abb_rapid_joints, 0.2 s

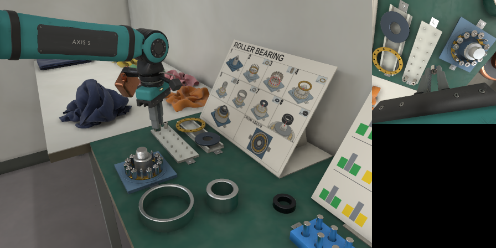R joints 10 10 94 0 75 -112, 749 -115 97, 0 0 -100, -98 -22 -1, 15. Camera 194 -679 486, 69 57 -45, 61 -79 -6
MoveAbsJ [9.5,10.4,94.1,0.3,75.1,-112.4], vmax, fine, tool0;
g_MoveTo 14.8;

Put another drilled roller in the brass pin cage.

MoveAbsJ [12.5,6.0,100.0,0.1,73.8,-115.2], vmax, fine, tool0;
g_MoveTo 8.8;
